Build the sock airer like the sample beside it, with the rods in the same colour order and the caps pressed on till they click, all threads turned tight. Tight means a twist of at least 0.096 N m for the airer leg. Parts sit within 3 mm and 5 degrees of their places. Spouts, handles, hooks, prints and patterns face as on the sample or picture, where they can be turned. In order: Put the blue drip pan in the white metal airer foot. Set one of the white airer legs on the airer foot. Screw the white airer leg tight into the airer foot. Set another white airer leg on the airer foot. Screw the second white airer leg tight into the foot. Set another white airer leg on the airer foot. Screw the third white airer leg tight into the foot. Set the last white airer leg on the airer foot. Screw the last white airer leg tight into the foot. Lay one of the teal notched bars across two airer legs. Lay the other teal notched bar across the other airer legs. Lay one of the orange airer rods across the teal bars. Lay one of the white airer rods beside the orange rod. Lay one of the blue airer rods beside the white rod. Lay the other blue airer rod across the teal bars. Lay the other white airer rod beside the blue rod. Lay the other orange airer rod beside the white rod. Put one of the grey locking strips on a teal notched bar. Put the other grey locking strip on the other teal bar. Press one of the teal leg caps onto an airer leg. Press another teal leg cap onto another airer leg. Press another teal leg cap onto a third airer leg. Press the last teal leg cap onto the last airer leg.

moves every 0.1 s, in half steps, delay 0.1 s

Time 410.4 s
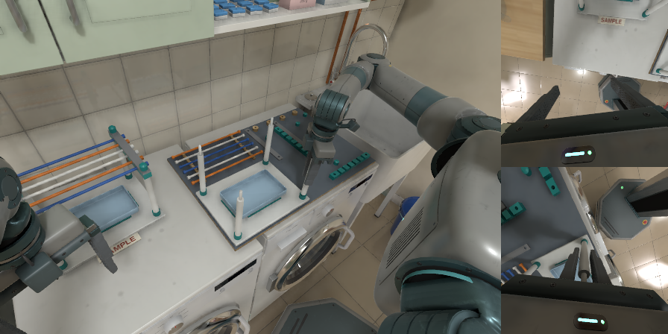C545 R555656396498600499514500401027e607595464 L435621290500600500558500581128e465566211

R502498499498602500500
R502498499498636500500e498504500
R503498497496648499500
R503498497496652501495
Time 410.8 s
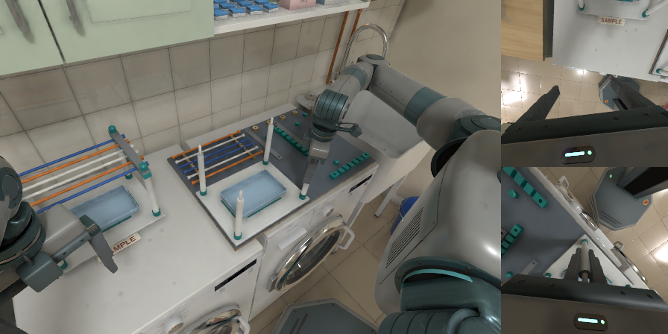C545 R555656397498600501455500411017e607595464 L435621290500600500558500581128e465566211

R503498495496654501500
R502498492494654501500e504504501
R502498492493654502500
R500498492493654502500
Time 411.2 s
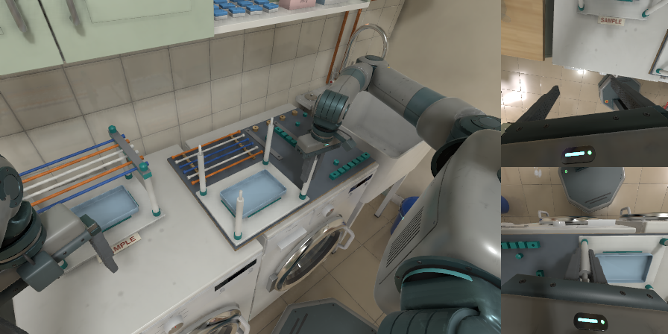C545 R556656397499600502404500473017e606596464 L435621290500600500558500581128e465566211

R498498491493654504500
R496498491493654504500e508508500
R496498491495654505500e506510499
R494498492495654505500e506506499
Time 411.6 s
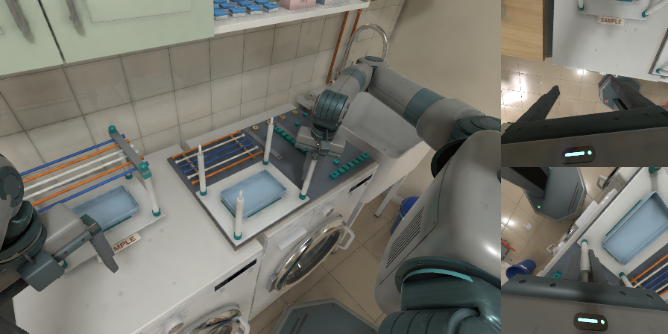C545 R556656397500600501415500553017e607597464 L435621290500600500558500581128e465566211

R494498492495654505500e508510500
R493498494497654505500e504508499
R493498494497654503500e500508498
R493498496497656503500e504506501
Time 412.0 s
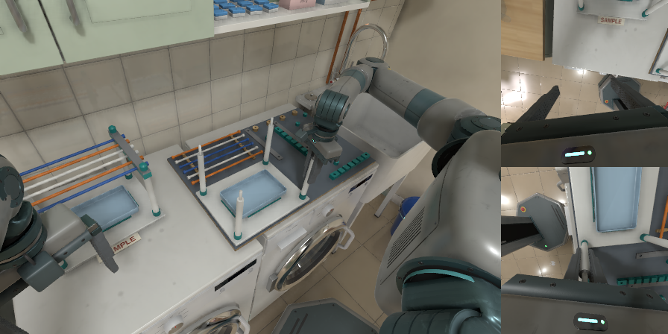C545 R557657397500600500482500598017e607598464 L435621290500600500558500581128e465566211

R493498496497656503500e504508501
R492498498497656503500e502508499
R492498498497654503500e500506498
R492498498497654503500
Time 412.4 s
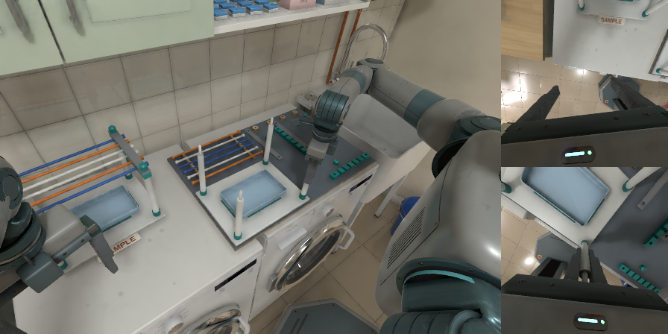C545 R557657396500600500561500579017e607599464 L435621290500600500558500581128e465566211

R492498500497654503500
R494498501497646503500
R494498501497608503500
R494498501497564503500
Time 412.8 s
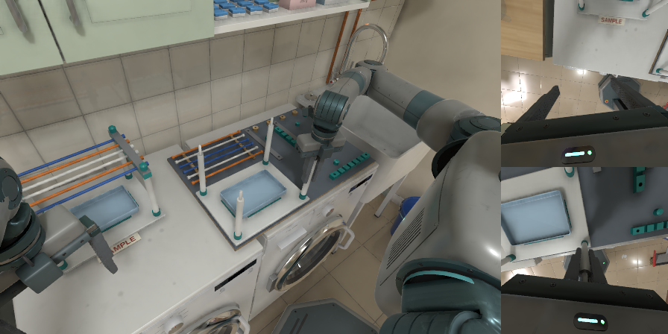C545 R556657396500600500599500514017e606600463 L435621289500600500558500581128e465566211

hold
R496498501
hold
hold
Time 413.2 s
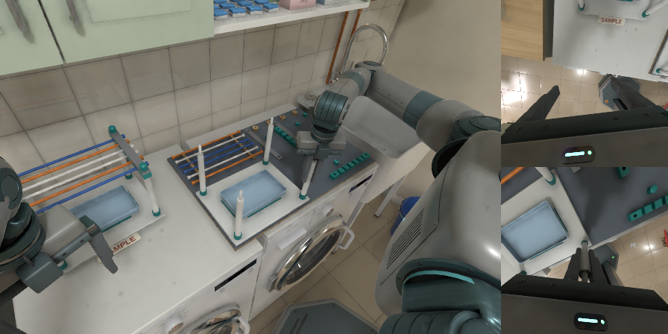C545 R556657396500600500600500502017e606601463 L435621290500600500558500581128e465566211

R502500500500500500500
hold
hold
hold
R502498500
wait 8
R500498500499456504510
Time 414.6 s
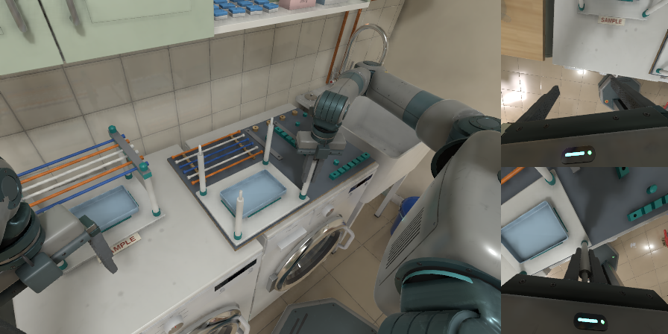C545 R556657396500600500600500502017e606601463 L435621290500600500558500581128e465566211

R496498501499412504500
R496498501499374504500
R500500500501358502500e504494501
R502500500501350502500
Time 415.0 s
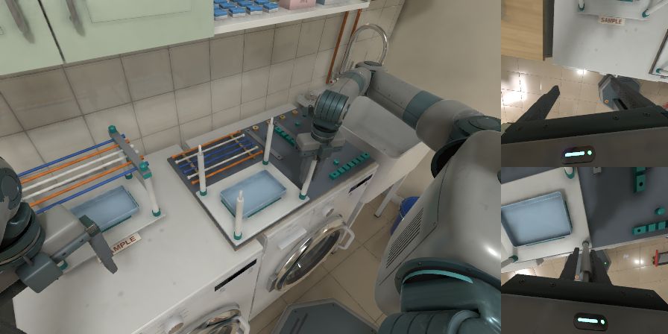C545 R555656396498600500589502545027e607601463 L435621290500600500558500581128e465566211

R502500499502348500500
R502498500502346500500
R502498500504346501500e500494502
R502498500503346503500
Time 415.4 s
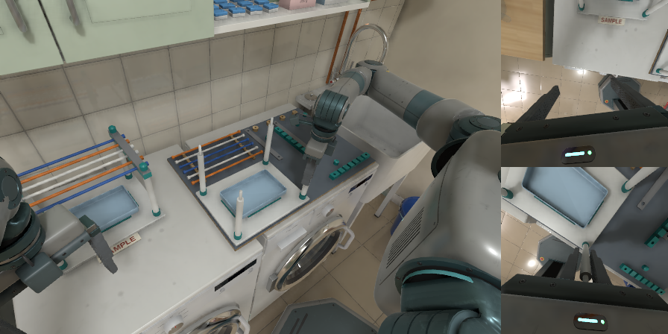C545 R555657396499600499527501596027e607600464 L435621290500600500558500581128e465566211

R502498499503348503500
R504498499502348500500e500494500
R504500499502348500500
R502500500502346500500
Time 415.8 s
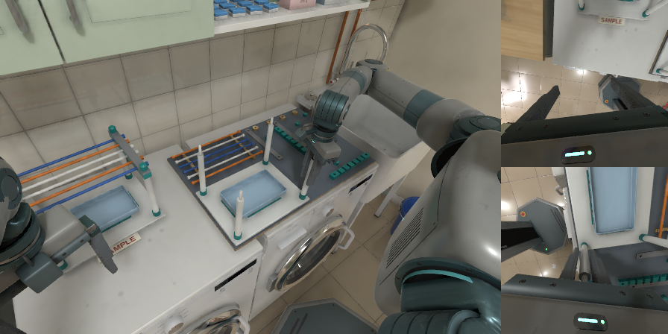C545 R555656396498600500447499585027e607599464 L435621290500600500558500581128e465566211

R502500500502346500500e503492503
R502498500504346501500
R502498500504348501500
R502498499504348501500
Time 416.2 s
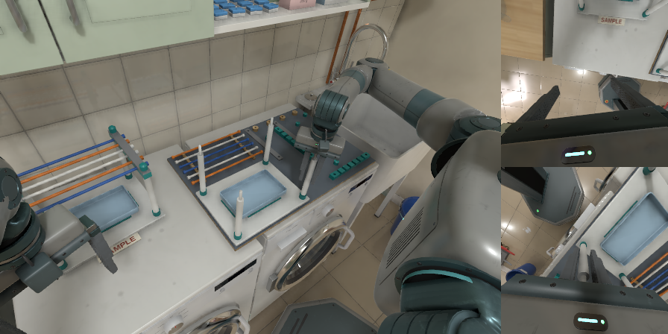C545 R555657396498600499402498517027e607598464 L435621290500600500558500581128e465566211

R502498499502348500500e501492502
R502498500502346500500
R502498500502346500500
R504500501504346501500
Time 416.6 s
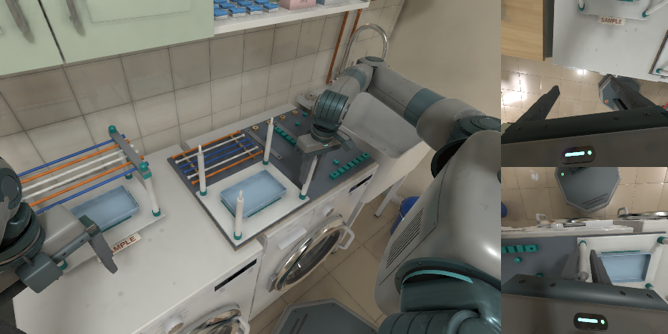C545 R555657396498600499421498439027e607597464 L435621290500600500558500581128e465566211

R504500499504346501500e500492502
R502500499504346501500
R502498500502358500500
R502498500500430500500
